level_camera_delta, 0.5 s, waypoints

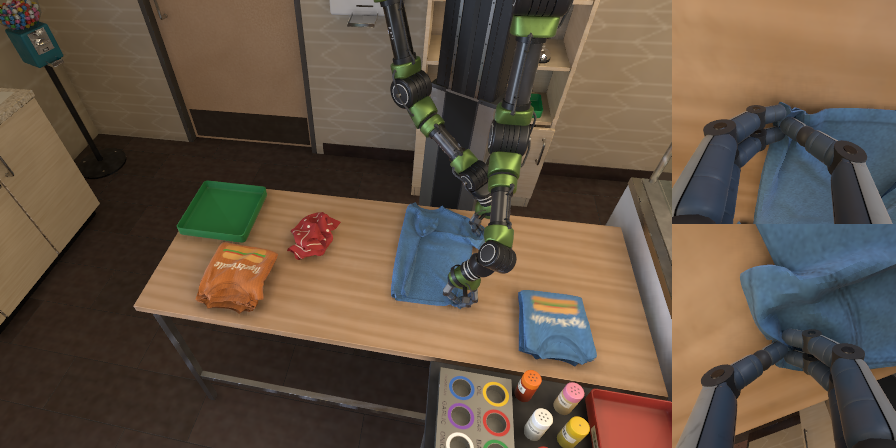R 435 1174 1033, -2 100 2, -79 -3 61, 0, tips 0 -5 141, 12 7 144, -12 7 144. L 306 1174 759, 3 100 -1, -98 3 22, 0, tips 0 5 141, 12 -7 144, -12 -5 143. Base. Camera 1190, -4 73 68, 100 6 0

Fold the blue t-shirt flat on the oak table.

R497484500499499499500t500519488i500483492m500482491 L499491500500500502500t500481488i500518491m500516492 B500500500
